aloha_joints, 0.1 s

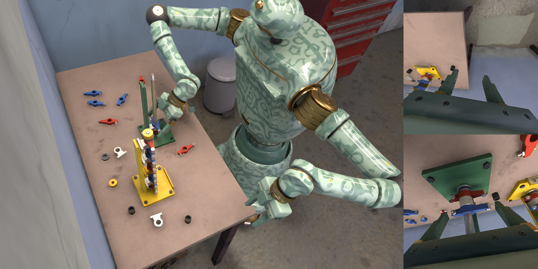R joints 112 27 -121 126 61 -91 141, 527 -101 80, 67 3 -74, -3 100 1, 106. L joints 127 106 -104 138 109 -90 47, 403 402 176, 41 -9 -91, 21 98 0, 56. Torso joints 192. Base. Camera 759 621 1018, -32 -51 -80, -90 44 8
[2.219, 1.857, -1.814, 2.413, 1.903, -1.577, 0.829, 0.50, 1.957, 0.480, -2.112, 2.203, 1.070, -1.581, 2.455, 0.97, 0.192, 0.000, 0.000, 0.000]

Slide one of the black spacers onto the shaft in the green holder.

[2.215, 1.843, -1.831, 2.414, 1.869, -1.546, 0.834, 0.50, 1.959, 0.478, -2.110, 2.229, 1.083, -1.606, 2.479, 0.97, 0.192, 0.000, 0.000, 0.000]
